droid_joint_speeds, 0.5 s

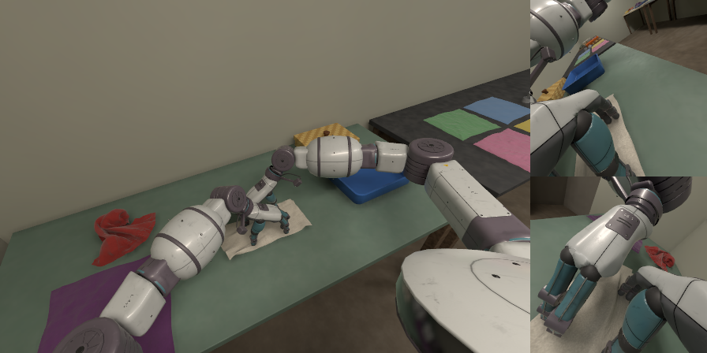R joints 122 42 -92 88 111 -55 -42, 809 -93 20, 1 0 -100, 18 98 0, 105, tips 21 -5 153, 30 120 154, 6 121 154. L joints 119 31 -88 94 108 -60 -43, 712 -67 20, 0 0 -100, 17 99 0, 105, tips 21 5 153, 30 -121 155, 6 -120 154. Torso joints 282. Base. Camera 241 233 773, 64 -41 -65, -57 -82 -5

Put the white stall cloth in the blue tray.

[0.00, 0.00, 0.00, 0.00, 0.00, 0.00, 0.00, 0.22, 0.000, 0.013, 0.000, 0.000, -0.015, 0.000, 0.000, -0.016, -0.001, 0.00, 0.00, 0.00, 0.00, 0.00, 0.00, 0.00, 0.21, 0.000, -0.012, 0.000, 0.000, 0.010, 0.000, -0.001, 0.011, 0.001, 0.000, 0.000, 0.000, 0.000]
